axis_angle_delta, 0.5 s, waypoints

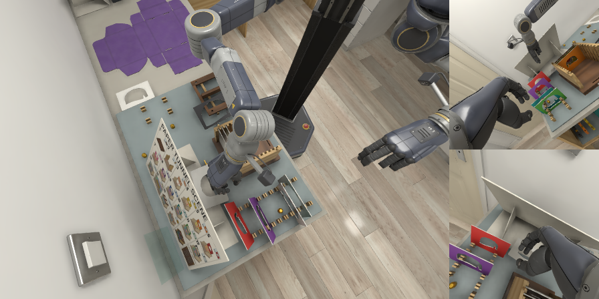R 666 -55 205, -1 27 -96, 80 -58 -17, 16, tips 15 31 124, 23 63 125, 6 62 125, -10 40 64, -21 39 58. L 454 233 302, 31 -10 -94, -71 64 -31, 22, tips 15 -28 124, 24 -66 126, 7 -65 125, -10 -40 66, -21 -39 59. Base. Camera 760 -16 813, -29 -16 -94, -47 88 -1

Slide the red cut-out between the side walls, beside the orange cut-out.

right position: 7.0 1.1 -5.8; rotation: 0.94 0.34 -0.05 12.5; gripper: 1.6; thumb: 0.0 0.0 0.0; index: 0.0 0.0 0.0; middle: 0.0 0.0 0.0; ring: 0.0 0.1 0.2; little: 0.0 0.0 0.2
left position: 0.0 0.0 0.0; gripper: 2.2; thumb: 0.0 0.0 0.0; index: 0.0 0.0 0.0; middle: 0.0 0.0 0.0; ring: 0.0 0.0 0.0; little: 0.0 0.0 0.0
base: 0.0 0.0 0.0
